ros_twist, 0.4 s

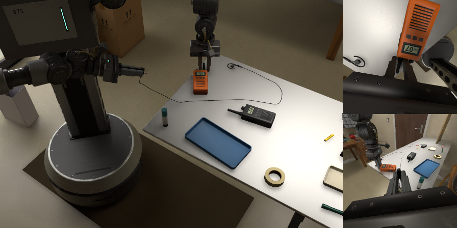R 359 305 1064, 10 95 -29, 98 -4 21, 9. L 234 569 916, 5 -1 -100, -23 -97 0, 20. Camera 1303 266 1934, -64 10 -76, 19 98 -4

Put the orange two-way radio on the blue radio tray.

right_twist: {linear: {x: 0.000, y: 0.000, z: 0.000}, angular: {x: 0.00, y: 0.00, z: 0.00}}
right_gripper: {position: 0.000}
left_twist: {linear: {x: 0.000, y: 0.000, z: 0.001}, angular: {x: 0.00, y: 0.00, z: 0.00}}
left_gripper: {position: 0.000}
